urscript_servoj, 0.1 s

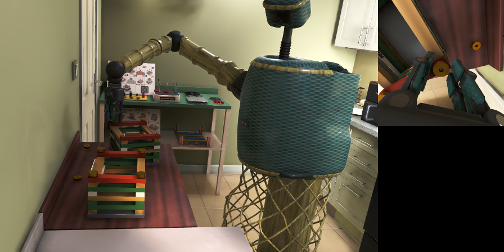R joints 134 60 38 110 106 72 -6, 680 -405 167, 0 0 -100, 69 -72 0, 37. Torso joints 674. Base. Camera 990 1165 626, -40 -87 -29, -92 39 9
servoj([2.3352, 1.0413, 0.6651, 1.9129, 1.8478, 1.2560, -0.1056])
rq_move(171)
set_torso([0.674])
set_base([0.000, 0.000, 0.0000])

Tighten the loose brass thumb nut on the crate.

servoj([2.3122, 1.0546, 0.6979, 1.9118, 1.8371, 1.2730, -0.5382])
set_base([0.000, 0.000, -0.0002])
